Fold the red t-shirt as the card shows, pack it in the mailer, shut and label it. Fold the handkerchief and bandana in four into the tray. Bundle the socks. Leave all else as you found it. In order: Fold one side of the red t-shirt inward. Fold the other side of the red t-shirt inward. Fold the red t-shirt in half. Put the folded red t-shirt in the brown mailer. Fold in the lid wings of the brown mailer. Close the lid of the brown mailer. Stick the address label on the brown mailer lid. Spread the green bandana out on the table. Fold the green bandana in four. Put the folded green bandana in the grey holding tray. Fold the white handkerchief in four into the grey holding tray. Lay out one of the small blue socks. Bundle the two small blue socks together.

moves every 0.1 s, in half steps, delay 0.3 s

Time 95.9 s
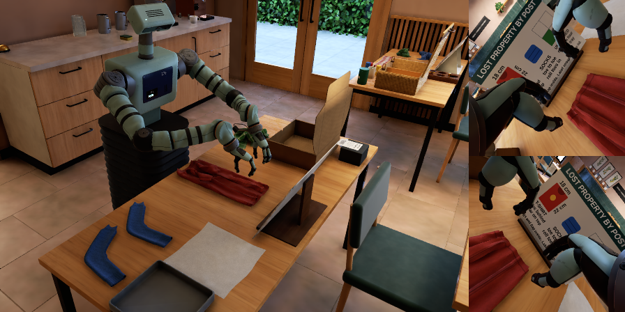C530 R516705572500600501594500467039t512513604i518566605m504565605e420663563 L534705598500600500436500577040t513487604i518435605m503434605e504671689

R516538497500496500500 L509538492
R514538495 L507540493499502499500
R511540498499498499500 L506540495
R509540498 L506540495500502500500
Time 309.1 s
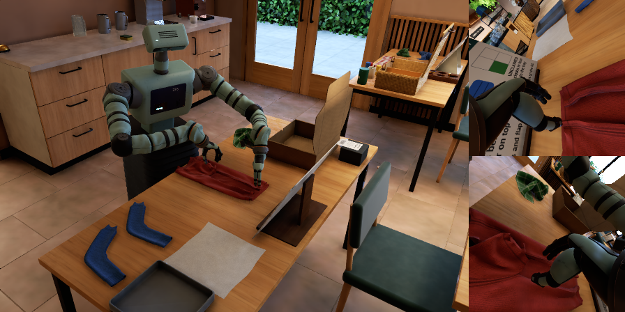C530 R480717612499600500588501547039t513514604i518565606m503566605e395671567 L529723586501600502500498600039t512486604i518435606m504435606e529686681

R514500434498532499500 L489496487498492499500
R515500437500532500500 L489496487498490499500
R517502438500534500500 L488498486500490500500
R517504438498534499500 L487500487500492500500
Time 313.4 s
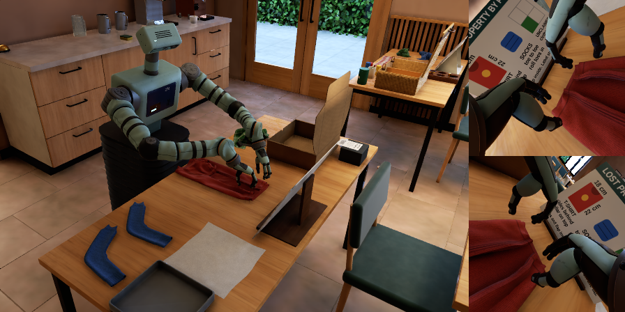C530 R517725582500600500598500482039t513514604i518565606m503566605e423673565 L536725603500600499448500586039t512486604i518435606m504435606e507688695

R496454504e496486535 L496452504e471458485
R496464501e498490537 L497464503e473462484
R497484500e501504531 L499484501e475480484
R500500500501500501500e503514521 L500500500501500501500e484500488
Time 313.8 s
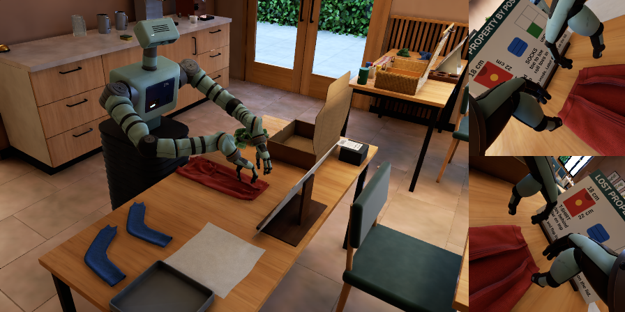C530 R517717582501600500598499482039t513514604i518565606m503566605e421671570 L536717603500600499448501586039t512486604i518435606m504435606e503681694

R500504500
L500498500
hold
hold
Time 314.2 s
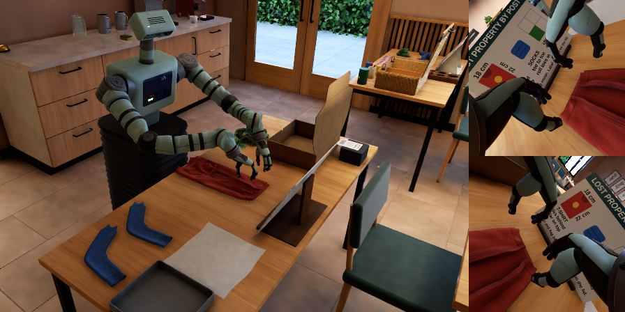C530 R517716582499600500598501482039t513514604i518565606m503566605e421673574 L536716602499600500448500586039t512486604i518435606m504435606e499680692

R503500500499502499500t500498500i500502500m500502500 L499502501t500502500i500498500m500498500
R510510496 L500512497500498500500
R515520492500502500500t500498500 L505520493500496500500
R516528491500504500500 L507528493500496497500
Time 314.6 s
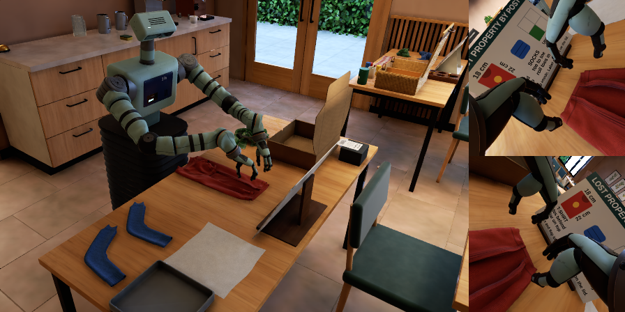C530 R518716582500600500598500481040t513513604i518566606m503566605e421673575 L536716603500600500448500586040t512487604i518434606m504434606e499680692

R517534493499504499500 L505534493500496497500
R516538494 L503538495
R512540495499502499500 L502540496500498500500
R506540498 L501540499
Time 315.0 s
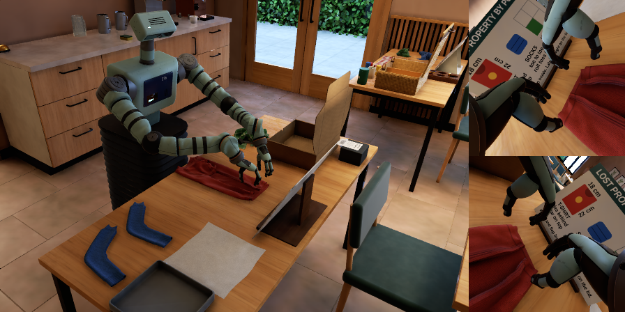C530 R522723580500600500598500479043t513512604i518567606m503567605e425674579 L538723601500600500446500584043t512488604i518433606m504433606e497680689

R501536499 L499536501
R499532501 L496532501
R497526503 L497526503
R496518501 L497516503
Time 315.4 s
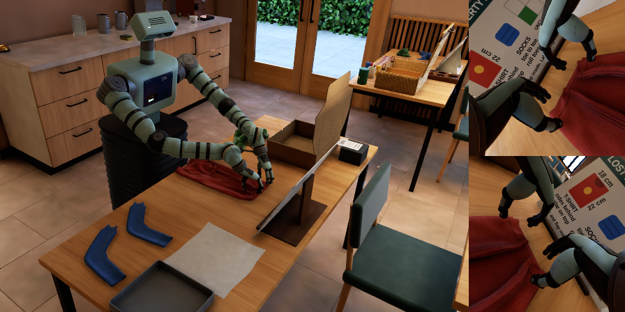C530 R524734579500600500598500478043t513511604i518567606m503567605e428676584 L538734600500600500445500584043t512488604i518433606m504433606e495681686

L497506503
hold
Lt501501500
R499500501
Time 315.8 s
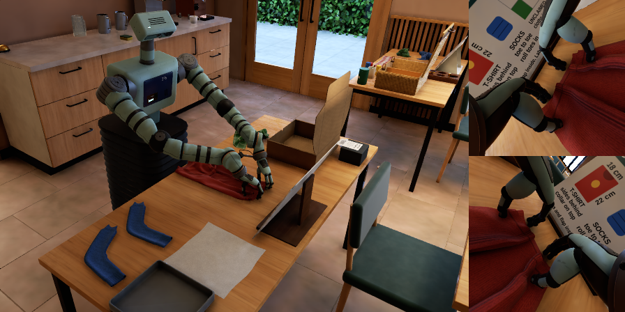C530 R524737579500600500598499478043t512512604i518567606m503567605e429677586 L538737600500600500445500584043t512488604i518433606m504433606e494681685

hold
Rt501499501
hold
Lt501501501
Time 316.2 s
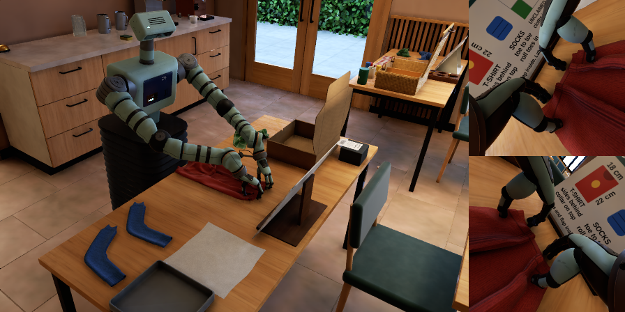C530 R524737579500600500598500478043t512512605i518567606m503567605e429677587 L538737600500600500445500584043t512489604i518433606m504433606e494681685

Rt501502500i500497500m500497500 Lt501498501i500503500m500503500
R496500501t501505500i500495500m500495500 Lt501495500i500505500m500505500
R493500501i500495500m500495500 L497502503i500505500m500505500
Rt501505500i500494500m500495500 L496502504i500506500m500505500
R496500501t500505500i500494500m500495500 L496502504t500495500i500506500m500505500
R496502501t500505500i500494500m500495500 L497502505i500506500m500506500
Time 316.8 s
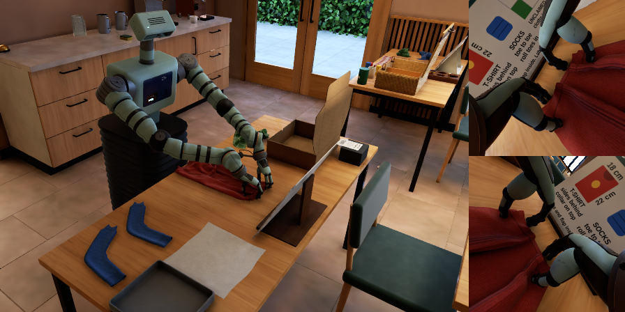C530 R524737579500600499598500478036t512514605i518563606m503563605e429677586 L538737600500600500445500584038t512487605i518437606m504437606e494681685

R496502501t500506500i500494500m500495500 Lt501495500i500506500m500506500
R496502501t500507500i500494500m500494500 L497502503t501495500i500507500m500506500
R496502501i500494500m500494500 L497502503t501495500i500507500m500506500
R496502501t501508500i500494500m500494500 L497502505t501495500i500507500m500506500
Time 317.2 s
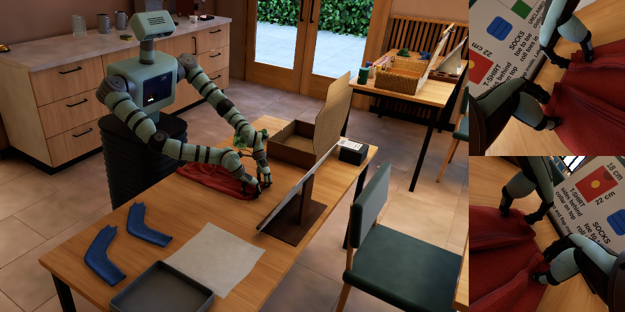C530 R523737579500600499598500478027t512517605i518556606m503557605e428677586 L538737601500600500445500584028t512484605i518444606m504443606e494682686

R496502501t501508499i500493499m500494499 Lt501494500i500507500m500506500
R494502500t501509499i500493499m500494499 L498504504t501494500i500507500m500506500
R494504500t501509499i500494500m500495500 L498504504t501494500i500508499m500506500
R496502501i500495500m500496500 L497504505t501493500i500508498m500506500
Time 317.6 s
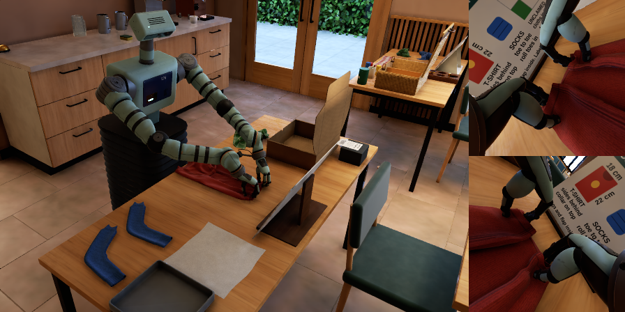C530 R522737580500600500598500478015t512522605i518549606m503550605e427678585 L537737601500600500445500584017t512481605i518452606m504451606e494683687

R496502501t500504500i500494499m500495500 Lt501492500m500506499
Rt500500499i500494498m500495500 Lt501492499m500507499
Rm500495500 L500504503t501488497i499506497m500504498
Rt501503499i500498499 Lt503475491i497515493m501508496
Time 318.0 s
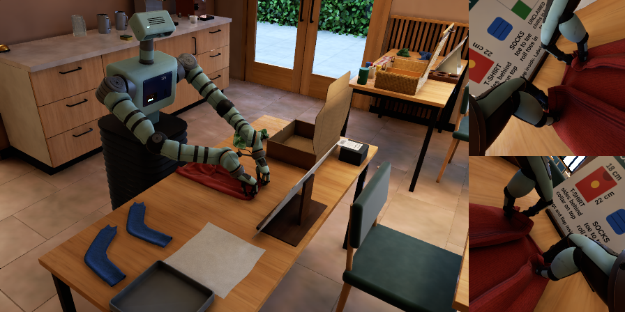C530 R521737580500600499598500478004t512527605i518543606m503544605e426678584 L537737602500600500445500584007t512477605i518459605m504457606e494683688

Rt502516496i499492497m501496497 Lt505464483i496522487m501511493
R497502500t504529488i498484492m501493494 Lt505463481i496523486m501512493
Rt505536481i497478487m501490493 Lm500512493
Lt505463481
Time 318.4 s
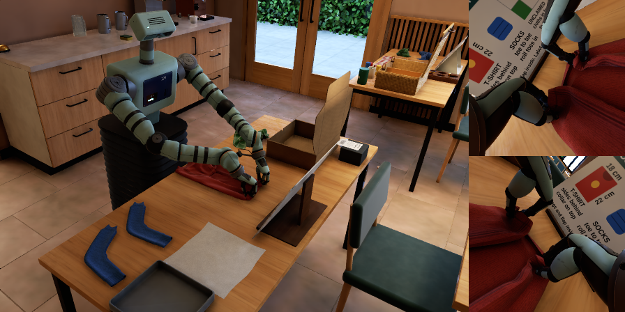C530 R522737580500600500598500478000t512528604i518541605m503541605e426678584 L537737602500600500445500584001t512474605i518461604m505460605e494684688

Lm502512493
Rt506533481i497477486 Lt505462480m502513492
R497500500m501490494 L497502503
R496492501 L496494504
R493482504 L493486507499500499500
R490470506 L490472509i496523485
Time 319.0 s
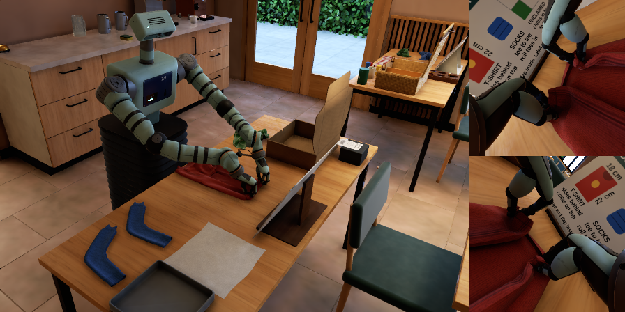C530 R521737580500600500598499478000t512532604i518540605m503540604e426678584 L537737602500600500445500584000t512474605i518461604m503461605e494684688

R485460510 L484460512
R481454514499502499500 L481456514499500499500
R479454513 L478454514
R478456514500500497500 L476456516499500499500
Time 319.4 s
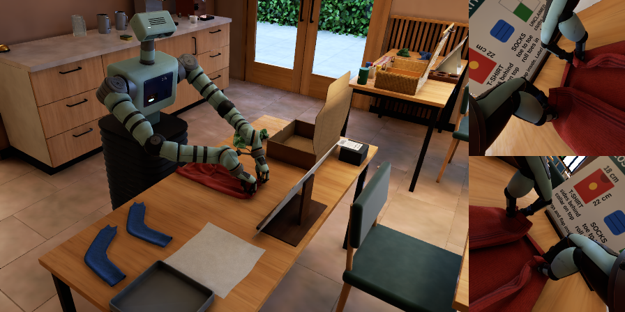C530 R520733580501600499598499478000t512532604i518540605m504540604e423679581 L536733603501600500445501584000t512474605i518461605m503461605e495686692

R476456516 L475458517499500499500
R473456518499500499500 L473456518499500499500
R470458521499500499500 L472456520497500497500
R469460519497500497500 L469458519497500497500
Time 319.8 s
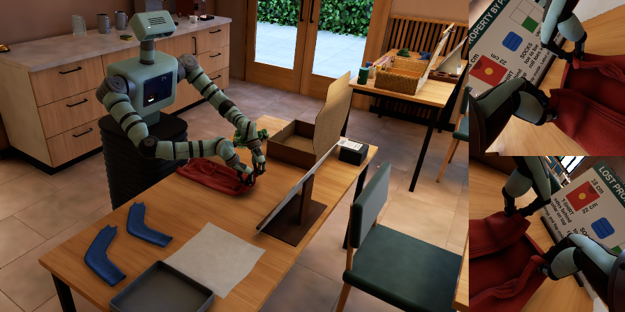C530 R516724583503600498597497478000t512532604i518540605m504540604e418679576 L531724606502600498445503583000t512473605i518460605m503461605e496688698

R468460521497500497500 L469462522499500496500
R466464522497500497500 L466464522499500496500
R466468522497500497500 L466468522499500499500
R466472525497500497500 L466472522499500499500
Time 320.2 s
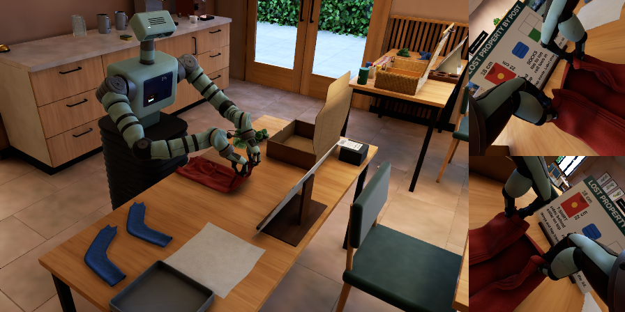C530 R510715587505600497597494478000t512532604i518540605m504540604e413679572 L525715610505600496445506583000t512473605i518460605m503461605e496690703

R463476525497500497500e484498488 L465476523497500497500
R463476525 L463476525497500497500
R463478525499500499500 L462478526499500496500
R462480526497500497500 L462480526499500496500
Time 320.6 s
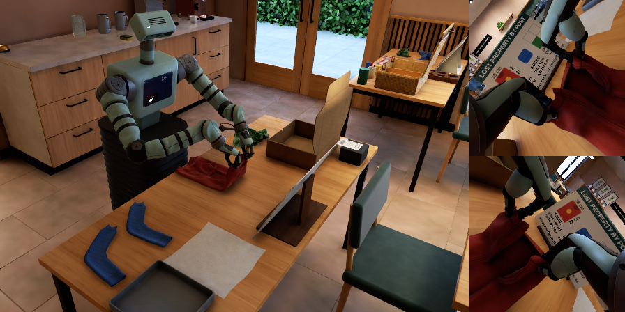C530 R502708592508600494597491478000t512532604i518540605m504540604e408680569 L518709615508600494445509583000t512473605i518460605m503461605e494693707

R459482529497500497500 L460482527497500497500
R459482529497500497500 L457482527497500497500
R457484527497500497500 L457484527e492510515
R460488527497498497500 L459488526500500497500
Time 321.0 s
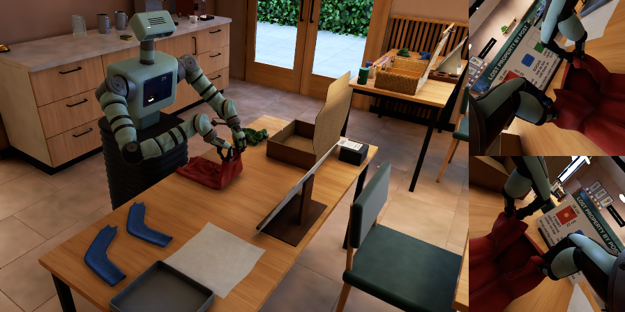C530 R493704599511599493597488478000t512532604i518540605m504540604e404681568 L508704621511599492445513583000t512473605i518460605m503461605e492696711

R464490526 L463490525499500496500
R472494520499500499500 L472492520
R479496513 L479496513
R488496508 L488498508500500500500
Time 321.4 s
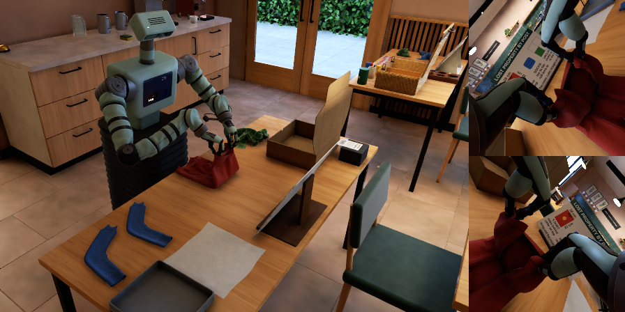C530 R484701604514599491597485479000t512532604i518540605m504540604e401683568 L500701627514598490446516582000t512473605i518460605m503461605e489699714

hold
hold
hold
hold
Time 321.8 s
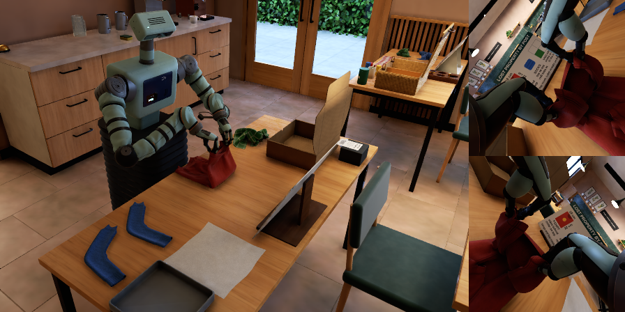C530 R482701606514599490596484479000t512532604i518540605m504540604e400684568 L497701629515598490446516582000t512473605i518460605m503461605e488700715

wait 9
R491498505499500499500 L491496505499502499500
R484500509 L484498509
R476500516499498499500 L475500514499502499500
R472502520497498497500 L471502518
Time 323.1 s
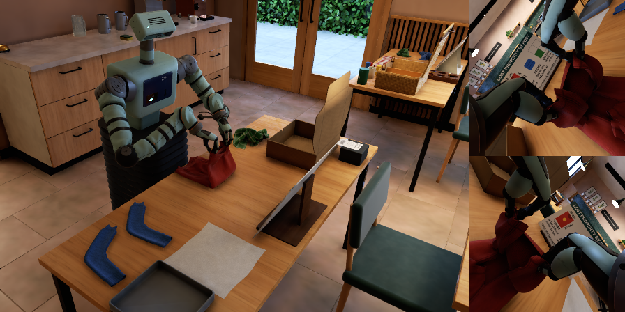C530 R481701606514598490596484479000t512532604i518540605m504540604e399684568 L496701629515598490446517583000t512473605i518460605m503461605e487701715

R466506522497498497500 L468504521500502497500
R465508523499498499500 L465506520499504496500
R466510522497498497500 L465510520
R466512522497498497500 L465510520499502499500
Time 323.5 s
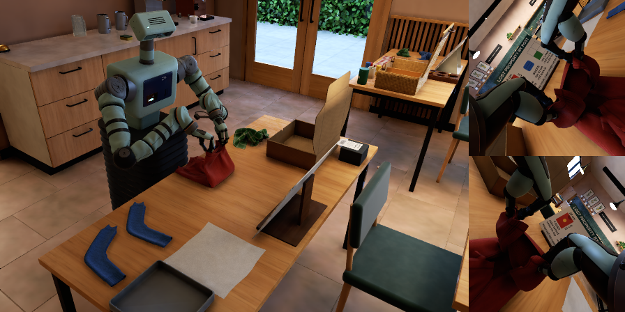C530 R475702610517598489596482481000t512532604i518540605m504540604e396687569 L490702633516598489448518583000t512473605i518460605m503461605e484703718

R466512522497498500500 L466512522499502496500
R468514521496496498500e481510503 L468514521499502496500
R469516522e479510503 L469516519497504497500
R469520522499498499500e477514507 L469520519
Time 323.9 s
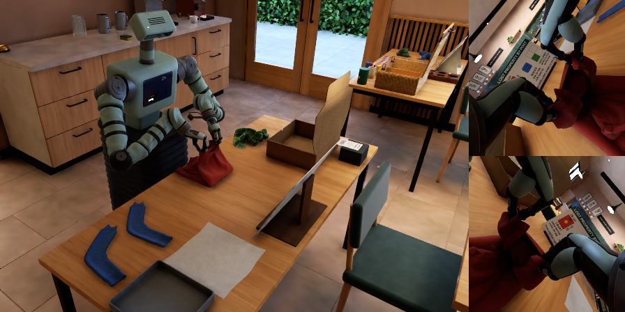C530 R468705615518597487596480482000t512532604i518540605m504540604e391691571 L483705637519597487450521584000t512473605i518460605m503461605e480706723

R470524521497498497500e476514506 L470524521500502497500
R471526518497498497500 L469524519499502496500
R472526517499498499500 L471528518e497498532
R473528518499498499500 L473528518499502499500e500496530
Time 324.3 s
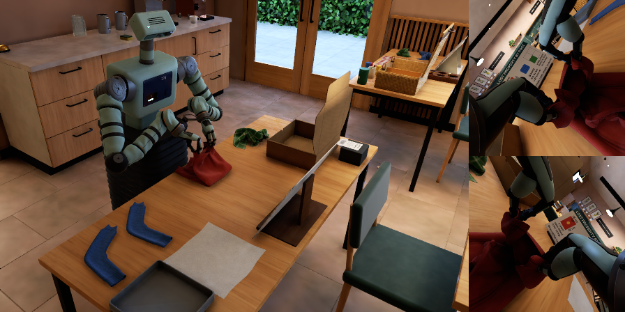C530 R461710619521597485596477485000t512532604i518540605m504540604e386694572 L476710641521597486452523585000t512473605i518460605m503461605e477708729

R475530517497498497500 L476528516499504499500
R476530516497496497500 L478530514499504496500
R479530513 L478532514
R479532513497498500500 L479532513499504499500
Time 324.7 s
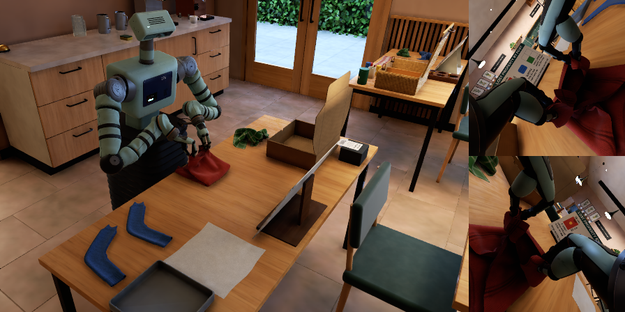C530 R455718623523596484596475487000t512532604i518540605m504540604e380697573 L470717645523596484454525585000t512473605i518460605m503461605e476708736

R481530512496496498500 L482530513499504499500
R485528510e490496495 L485528510499502499500
R490522506 L490522506499502499500
R493514504500498500500 L491516505
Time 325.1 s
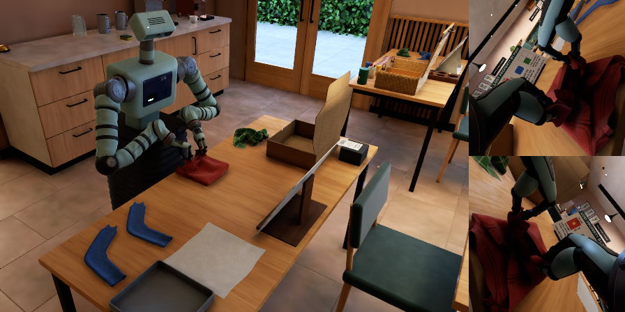C530 R451724625525595483596473490000t512532604i518540605m504540604e376698574 L467724648525595483457527586000t512473605i518460605m503461605e474707742

R494506502
hold
R499498501
R499498501499500499500
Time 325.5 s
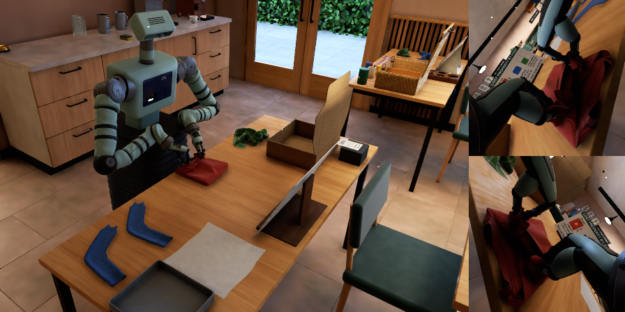C530 R450728626525595483596473491000t512532604i518540605m504540604e375697574 L465728649525595482457527586000t512473605i518460605m503461605e474707744

hold
hold
Rt505532483i497478487 L499498501500500497500t505464482i496524486
Rt504522490i498487493m500498498 Lt503473488i498514492m501504496
Rt502502499i500506500m500511501 L499498501500500500500t501494497i500495499m500488500
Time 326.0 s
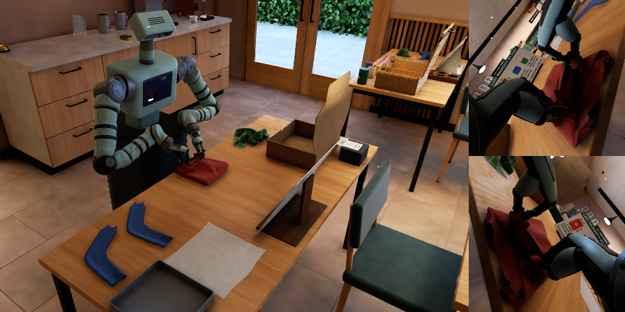C530 R450728626526595482596473491000t512532604i518540605m504540604e375697574 L465728649525595482457527586000t512473605i518460605m503461605e474707744

Rt501486501i500518501m500517501 Lt500509500i500482501m500482500
Rt501483501i499521500m500516501 Lt500513500i500480500m501479500
Rt500483501i499517499m500514500 Lt500514501i500482500
Rt500493500i500507499m500507500 Lt500507501i500492500m501493500
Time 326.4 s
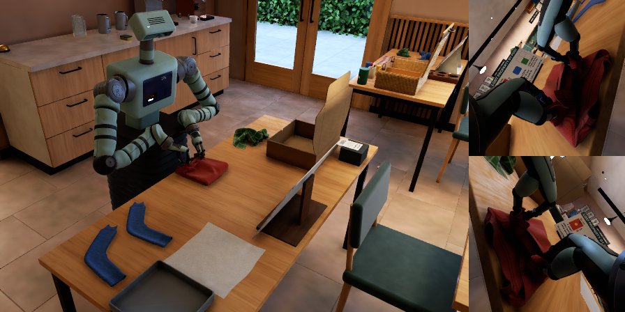C530 R450728626526595482596473491000t512533603i518545605m504546604e375697574 L465728649526595482458527586003t512471604i518456605m503454605e474707744

Lt500502500i500498500m500499500
hold
hold
hold
